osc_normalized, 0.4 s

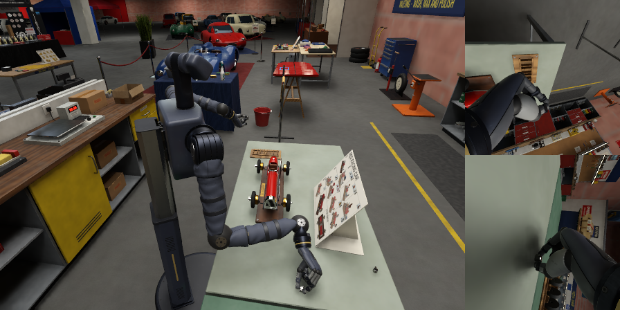R 298 -553 13, -66 -35 -67, 47 -88 0, 4, tips 15 31 124, 16 57 126, 7 44 66, -10 41 59, -21 41 54. L 518 459 260, 98 21 -2, 1 1 100, 0, tips 14 -38 123, 19 -49 125, 7 -44 68, -10 -41 60, -21 -41 55. Base. Camera -116 -1008 892, 29 82 -49, 94 -35 -3

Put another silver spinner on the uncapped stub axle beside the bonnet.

[0.000, 0.000, 0.000, 0.000, 0.000, 0.000, 1.00, 0.005, 0.000, 0.003, 0.000, 0.000, 0.000, 0.000, 0.004, 0.006, -0.006, -0.001, 0.007, 0.000, 0.000, 0.000, 0.000, 0.000, 0.000, 0.000, 0.000, 0.000, 1.00, 0.000, 0.000, 0.000, 0.000, 0.000, 0.000, 0.000, 0.000, 0.000, 0.000, 0.000, 0.000, 0.000, 0.000, 0.000, 0.000, 0.000, 0.000]
